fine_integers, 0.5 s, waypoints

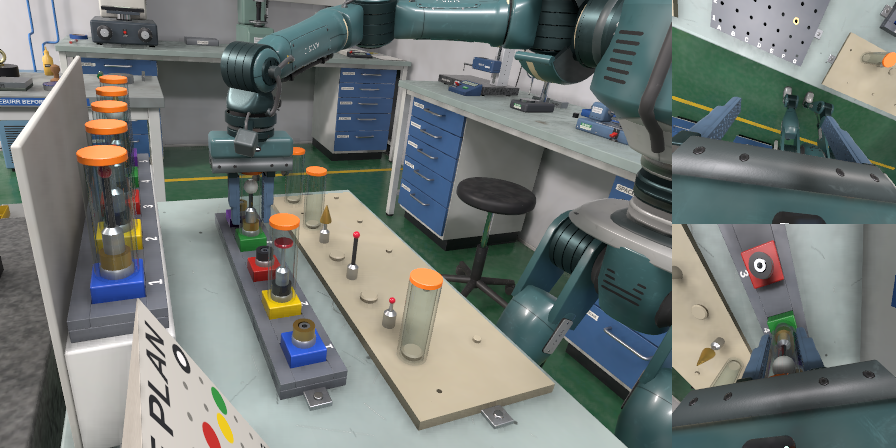R 556 -298 921, -1 0 -100, 98 -21 -1, 34. L 371 250 1159, 0 0 -100, 0 -100 0, 110. Base. Camera 794 304 1213, -49 -76 -42, -86 51 8
55634,-29829,92128,-24392,-19706,31,3390,37050,25049,115939,-31415,-8,-11,11000,0,0,0

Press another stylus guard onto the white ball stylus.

55644,-29828,91802,-24393,-19722,49,4590,37046,25052,115895,-31417,-9,-8,11000,-2,-2,0
